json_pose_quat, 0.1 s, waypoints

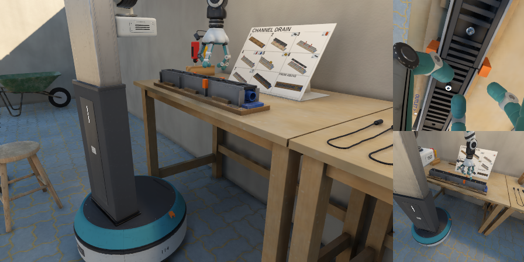R 230 -405 986, -4 0 -100, 69 -73 -3, 43, tips 0 -22 133, 113 -36 129, 27 37 147, -13 17 133, -112 -37 130. Base. Camera -572 -1151 1100, 64 69 -34, 73 -69 -1
{"arm": {"position": [0.230, -0.405, 0.986], "rotation": [0.010, -0.929, -0.369, 0.019], "gripper": 0.043, "thumb": [0.000, -0.022, 0.133], "index": [0.113, -0.036, 0.129], "middle": [0.027, 0.037, 0.147], "ring": [-0.013, 0.017, 0.133], "little": [-0.112, -0.037, 0.130]}, "base": [0.000, 0.000, 0.000]}

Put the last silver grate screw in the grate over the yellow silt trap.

{"arm": {"position": [0.230, -0.406, 0.989], "rotation": [0.003, -0.929, -0.370, 0.004], "index": [0.112, -0.036, 0.130], "ring": [-0.013, 0.018, 0.133], "little": [-0.112, -0.036, 0.130]}}
